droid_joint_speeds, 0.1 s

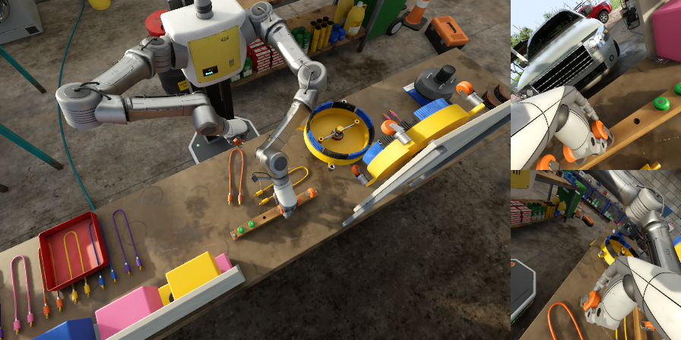R joints 98 69 -91 135 107 -37 -12, 476 -85 167, 0 0 -100, 0 100 0, 19, tips 14 25 134, 16 73 135, 7 48 68, -11 46 60. L joints 89 22 -92 74 56 -62 85, 789 -55 72, 0 0 -100, -100 -1 0, 22, tips 14 -24 134, 17 -77 136, 7 -47 80, -11 -43 71. Torso joints 683. Base. Camera 1004 -290 1024, -39 21 -90, 47 88 0

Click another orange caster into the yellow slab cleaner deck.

[0.00, 0.00, 0.00, 0.00, 0.01, 0.00, -0.01, 0.96, 0.000, 0.000, 0.000, 0.000, 0.000, 0.000, 0.000, 0.000, 0.000, 0.000, 0.000, 0.000, 0.00, 0.00, 0.00, -0.01, 0.00, 0.00, 0.00, 0.80, -0.004, 0.017, 0.000, 0.000, 0.000, 0.000, 0.000, 0.000, 0.000, 0.000, 0.000, 0.000, 0.000, 0.000, 0.000, 0.00]
